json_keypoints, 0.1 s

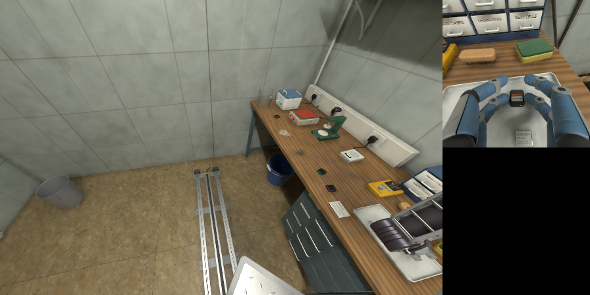R 723 -329 318, 45 -68 -57, -84 -55 -1, 26, tips 18 -21 147, 18 21 146, -18 22 147, -18 -21 147. Base. Camera 239 230 965, 61 35 -71, 50 -87 0
{"arm": {"points": [668.5, -247.4, 387.0, 742.0, -316.8, 318.3, 703.4, -342.0, 318.0], "thumb": [18.4, -21.0, 147.0], "index": [18.4, 21.0, 146.4], "middle": [-18.4, 21.5, 146.6], "ring": [-18.4, -21.5, 146.6]}, "base": [0.0, 0.0, 0.000]}

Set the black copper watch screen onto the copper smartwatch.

{"arm": {"points": [668.8, -247.5, 381.5, 742.4, -317.0, 313.0, 703.8, -342.2, 312.7], "index": [18.4, 21.1, 146.3], "middle": [-18.4, 21.1, 146.6], "ring": [-18.4, -20.9, 146.5]}}
